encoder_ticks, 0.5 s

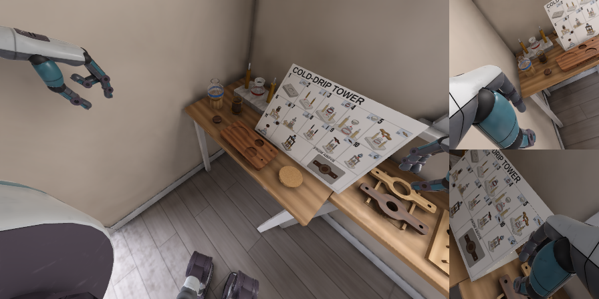R joints 91 95 -61 139 66 -59 45, 536 -376 203, 0 0 -100, 99 11 0, 31, tips 21 32 153, 30 84 155, 6 84 154. L joints -6 62 69 136 92 -88 2, 419 479 293, 0 0 -100, -94 35 0, 22, tips 21 -29 154, 22 -87 155, 9 -55 93. Torso joints 380. Base. Camera 219 25 557, 52 19 -83, 35 -94 0
3087,3130,1355,3624,2795,1372,2564,31,21,32,153,30,84,155,6,84,154,1983,2752,2834,3593,3095,1043,2076,22,21,-29,154,22,-87,155,9,-55,93,380,0,0,2048

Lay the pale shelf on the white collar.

3089,3172,1288,3467,2900,1505,2337,31,22,33,153,30,83,155,6,84,154,1983,2753,2834,3593,3094,1042,2077,21,22,-29,154,23,-86,155,9,-55,93,379,0,0,2048
